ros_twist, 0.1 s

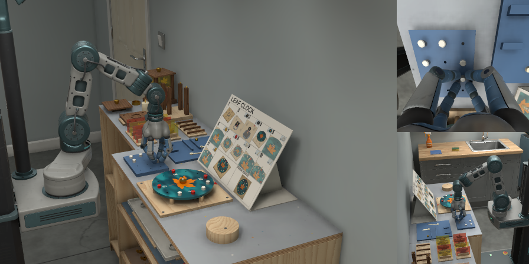R 430 102 25, 0 0 -100, 72 -69 0, 20, tips 0 -19 157, 20 0 157, 0 20 158, -20 0 158. Base. Camera -140 -1639 871, 37 85 -38, 92 -39 0

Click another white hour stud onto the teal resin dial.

twist: {linear: {x: 0.002, y: 0.000, z: -0.008}, angular: {x: 0.00, y: 0.00, z: 0.00}}
gripper: {position: 0.020}
thumb: {thumb_x: 0.000, thumb_y: 0.000, thumb_z: 0.000}
index: {index_x: 0.000, index_y: 0.000, index_z: 0.000}
middle: {middle_x: 0.000, middle_y: 0.000, middle_z: 0.000}
ring: {ring_x: 0.000, ring_y: 0.000, ring_z: 0.000}
cmd_vel: {linear: {x: 0.000, y: 0.000}, angular: {z: 0.00}}
